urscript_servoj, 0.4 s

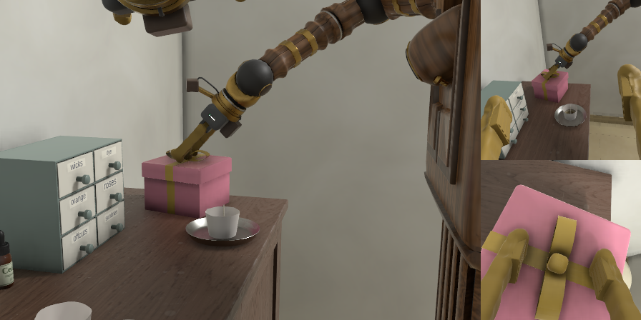R joints 104 62 48 101 38 35 79, 576 -392 121, 68 -4 -73, -7 -100 -1, 60. L joints 141 60 24 126 45 -37 56, 403 126 372, 19 -98 -6, -96 -20 20, 100. Torso joints 442. Camera 230 610 318, 22 -95 -20, -97 -23 1
servoj([1.8145, 1.0773, 0.8292, 1.7666, 0.6654, 0.6040, 1.3852]) # right
rq_move(101) # right
servoj([2.4643, 1.0544, 0.4182, 2.1957, 0.7863, -0.6509, 0.9793]) # left
rq_move(0) # left
set_torso([0.442])

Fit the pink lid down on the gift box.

servoj([1.9814, 1.1619, 0.7902, 1.8996, 0.7782, 0.6925, 1.2735]) # right
servoj([2.4648, 1.0553, 0.4179, 2.1968, 0.7862, -0.6504, 0.9789]) # left
